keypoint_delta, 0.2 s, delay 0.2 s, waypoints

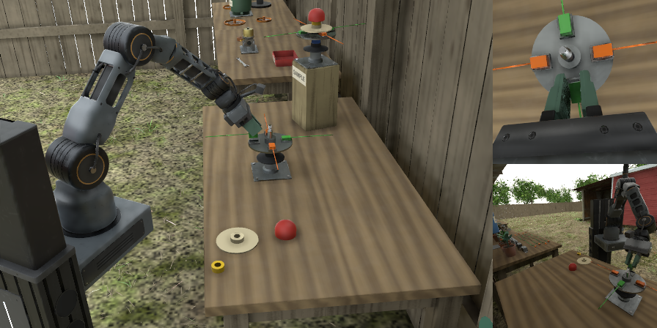R 0 687 1498, 61 79 4, 7 0 -100, 17. Base. Camera 848, -2 48 88, 100 4 0

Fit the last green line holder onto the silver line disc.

R502501507501500483499501516 B500500500
